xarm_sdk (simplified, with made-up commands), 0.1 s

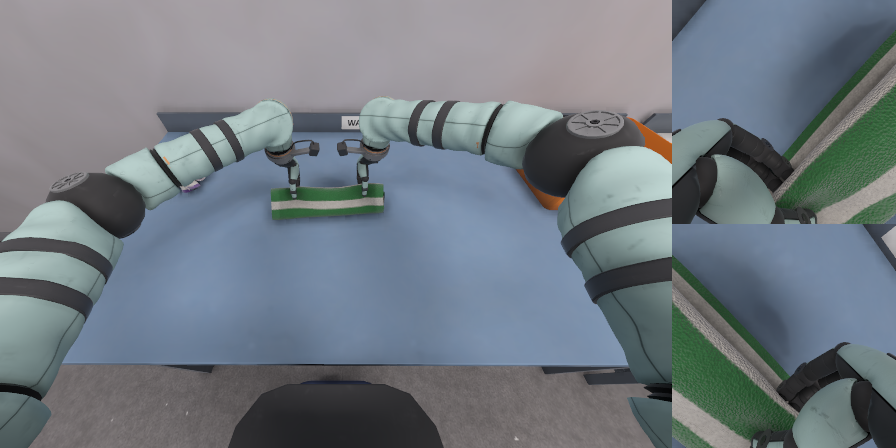R 628 -74 851, -43 -3 -90, 90 6 -43, 19, tips 13 23 105, 17 55 106, 3 54 105. L 617 109 852, -42 -3 -91, -90 -6 42, 19, tips 13 -22 105, 17 -54 105, 3 -54 105. Base. Head 0 40. Camera 194 0 1277, 60 0 -80, 0 -100 0
right.set_servo_cartesian([627.5, -73.8, 851.4, -154.7, 0.2, 93.9])
right.set_gripper_position(197)
right.move_thumb(13.3, 23.3, 105.0)
right.move_index(17.4, 55.0, 105.5)
right.move_middle(3.0, 54.1, 105.0)
left.set_servo_cartesian([617.2, 108.6, 852.1, 154.9, -0.1, -86.3])
left.set_gripper_position(202)
left.move_thumb(12.6, -22.3, 104.8)
left.move_index(17.4, -54.2, 105.1)
left.move_middle(3.1, -54.0, 105.1)
base.move(0.0, 0.0, 0.0)
head.move(0.0, 40.2)

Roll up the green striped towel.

right.set_servo_cartesian([636.7, -73.6, 847.1, -151.7, 0.1, 93.9])
right.set_gripper_position(163)
right.move_thumb(13.1, 26.0, 104.4)
right.move_index(17.4, 54.1, 105.4)
right.move_middle(3.5, 52.4, 104.2)
left.set_servo_cartesian([625.9, 109.4, 847.6, 151.8, 0.1, -86.2])
left.set_gripper_position(178)
left.move_thumb(12.5, -24.7, 104.0)
left.move_index(17.4, -52.6, 104.5)
left.move_middle(3.1, -53.1, 104.3)
base.move(0.2, 0.0, 0.0)
head.move(-0.1, 40.2)
